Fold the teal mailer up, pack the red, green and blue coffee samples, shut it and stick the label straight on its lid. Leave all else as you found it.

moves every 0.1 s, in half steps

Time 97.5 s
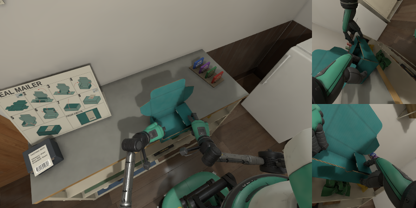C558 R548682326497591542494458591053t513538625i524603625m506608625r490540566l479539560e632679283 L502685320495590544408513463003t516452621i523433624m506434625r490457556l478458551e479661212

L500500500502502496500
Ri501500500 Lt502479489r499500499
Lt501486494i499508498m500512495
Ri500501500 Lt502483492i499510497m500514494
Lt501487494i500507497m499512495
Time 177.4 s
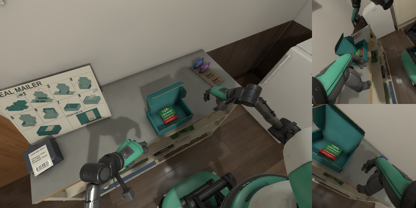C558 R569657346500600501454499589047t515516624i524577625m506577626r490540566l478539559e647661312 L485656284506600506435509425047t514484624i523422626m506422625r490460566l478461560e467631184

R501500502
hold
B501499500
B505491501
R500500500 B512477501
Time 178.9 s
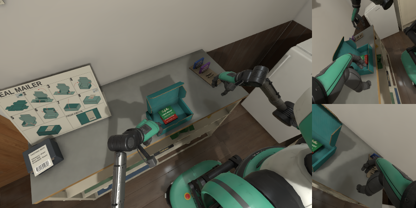C558 R584657368500600501454499589047t515516624i524577625m506577626r490540566l478539559e662661335 L499656305506600507435509424047t514484624i523422626m506422625r490460566l478461560e484631205

hold
hold
hold
hold
hold
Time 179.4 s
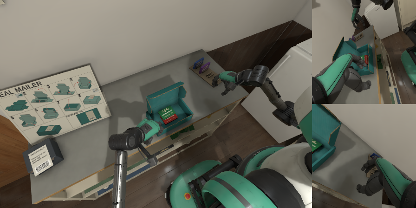C558 R584657369500600501454499589047t515516624i524577625m506577626r490540566l478539559e662661336 L500656305506600507435509424047t514484624i523422626m506422625r490460566l478461560e484631205

R499500506
R494500531501496502500
R489500560501494502500
R483500588504490502500
R482502602504490502500
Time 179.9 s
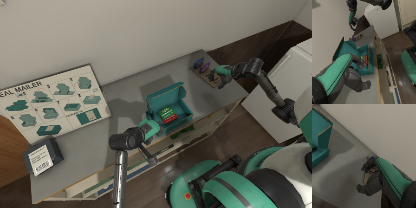C558 R581657382499600502450498586047t515516624i524577625m506577626r490540566l478539559e661659338 L500656305506600507435509424047t514484624i523422626m506422625r490460566l478461560e484631205

R482506609504490502500
R485508609505490503500
R488510610505490503500
R491512610504492505500
R492516612502494503500
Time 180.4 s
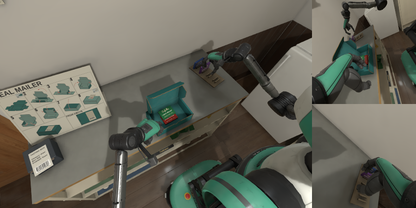C558 R577660409497600503443495582047t515516624i524577625m506577626r490540566l478539559e655654344 L500656305506600507435509424047t514484624i523422626m506422625r490460566l478461560e484631205

R493518610504494502500
R493520610
R497524608504498502500
R500530605
R503536600
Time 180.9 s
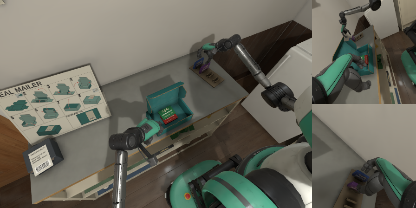C558 R576666436496600504441494580047t515516624i524577625m506577626r490540566l478539559e644645351 L500656305506600507435509424047t514484624i523422626m506422625r490460566l478461560e484631205

R503540584
R504538563
R503526533
R502510512
hold
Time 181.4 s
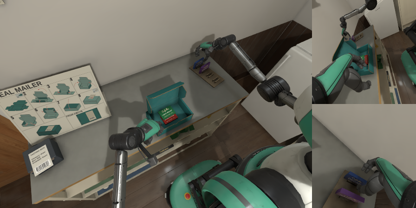C558 R576673447496600505441493580047t515516624i524577625m506577626r490540566l478539559e636638354 L500656305506600507435509424047t514484624i523422626m506422625r490460566l478461560e484631205

hold
R500500500
R501508502500498500500t500505500i500495500m501494500
R500520503
R498532501500498500500t500505500i500495500m500494499
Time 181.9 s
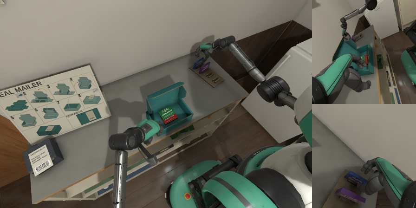C558 R576675448496600505440493580038t515520624i524573625m507572626r490540566l478539559e636638354 L500656305506600507435509424047t514484624i523422626m506422625r490460566l478461560e484631205

R498536501500498500500t500504500i500495500m500494499
R500530500500498500500t500504500i500495500m500494500
Rt500504500i500495500
Rt500504500i500495500m500495500
R500498500t500504500i500495500m500495500
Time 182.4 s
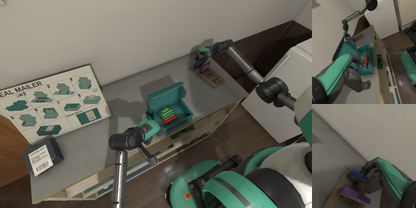C558 R576680448496600505439493579025t515525624i524566625m507564625r490540566l478539559e635639354 L500656305506600507435509424047t514484624i523422626m506422625r490460566l478461560e484631205

Rt500504500i500495500m500495500
Rt500504500i500495500m500495500
Rt499505500i500495500m500495500
Rt499505500i500495500m500495500
Rt500505500i500495500m500495500
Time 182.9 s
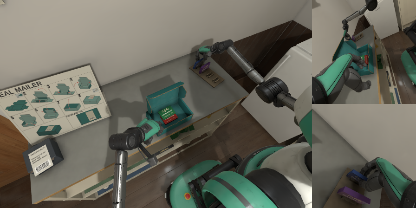C558 R576680448496600505439493579011t515532624i524558626m507557626r490540566l478539559e635639354 L500656305506600507435509424047t514484624i523422626m506422625r490460566l478461560e484631205

Rt500505500i500494500m500499500
Rt500501500i500494500
Rt500504499i499498499m499497498
R500484500t501508498i498497498m499494498r500500498l500500499
R500454500t501513496i498495497m499493497r500500497l501500497
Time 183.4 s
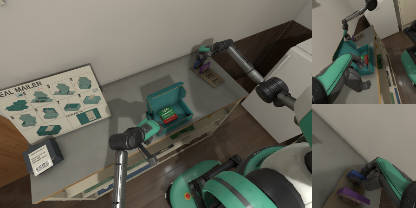C558 R576679448496600505439493579008t515532625i524556626m506556626r490540565l478539559e635639354 L500657305506600506435509424047t514484624i523422626m506422625r490460566l478461560e484631205

R498420494
R494404479501504502500t501513496i499494498m500493497r500500497
R483414453504512502500r500500497l501500498
R471440418505520503500l501500498
R465470395507520505500r500500497l500500498
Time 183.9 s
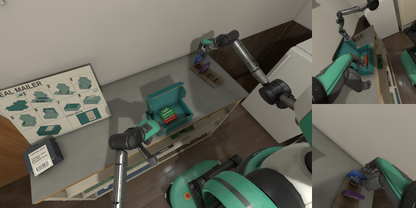C558 R572660436494599509447489584007t515533625i524556626m506556626r490540561l479539555e640642353 L500656305506600506435509424047t514484624i523422626m506422625r490460566l478461560e484631205

R463486383507516505500l500500498
R469494381507508505500e534552465
R478500379507504505500r500501497l500501498e537546466
R487504378505500503500
R492506378505500503500
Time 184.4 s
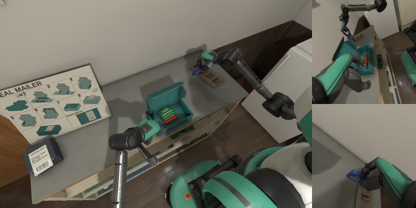C558 R567658407491598517453481586007t515533625i524556626m506555626r490541557l479540552e649655344 L500656305506600506435509424047t514484624i523422626m506422625r490460566l478461560e484631205

R495504378505498503500r500501499l500501499
R497504377507498502500
R498504376507498502500
R497506377505500503500r500501499l500501499
R489508378505500503500
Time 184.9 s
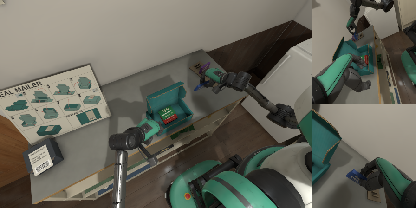C558 R566659377487596523454474585007t515533625i524556626m506555626r490542556l478542551e655664334 L500656305506600506435509424047t514484624i523422626m506422625r490460566l478461560e484631205

R481508380505500503500
R463506386508500504500
R443508397509500505500e452520482
R421508414509498505500e432514488
R405508433509498505500e414510489
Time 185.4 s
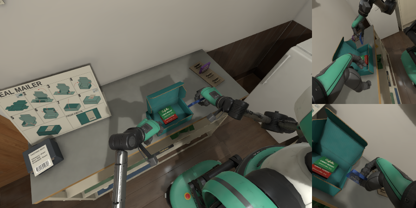C558 R553660352483594531455465582007t515533625i524556626m506555626r490542556l478542551e647670328 L500656305506600506435509424047t514484624i523422626m506422625r490460566l478461560e484631205

R394506444509498505500e405504487
R392506451509500505500e403498485
R399506460509500505500
R413506472507500505500
R441504483505498503500
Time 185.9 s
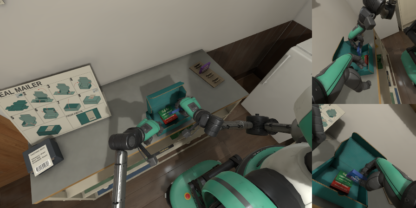C558 R529662341479590538457457579007t515533625i524556626m506555626r490542556l478542551e625669324 L500656305506600506435509424047t514484624i523422626m506422625r490460566l478461560e484631205

R472500494
hold
hold
hold
hold
hold
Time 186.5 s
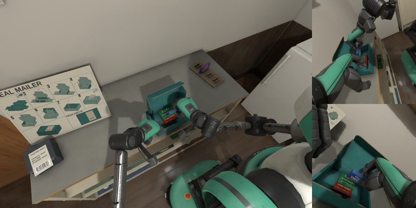C558 R527662341479590538456456579007t515533625i524556626m506555626r490542556l478542551e622669323 L500656305506600507435509424047t514484624i523422626m506422625r490460566l478461560e484631205

hold
R503500500
hold
hold
Rt500513496m499494498r499501500
hold
